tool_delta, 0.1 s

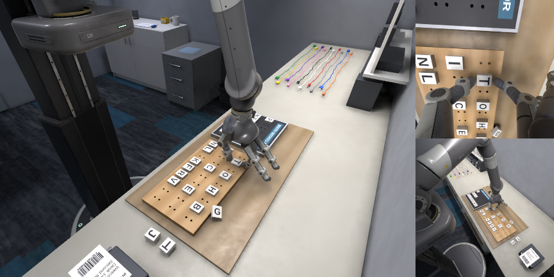R 93 544 594, 0 100 0, 81 0 -58, 38, tips 0 -32 176, 30 125 157, 0 29 178, -30 122 160. Camera 1373, -1 60 80, 100 2 0

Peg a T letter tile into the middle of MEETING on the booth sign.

R500500500500500500497t500503500i500500500m500498500r500504496
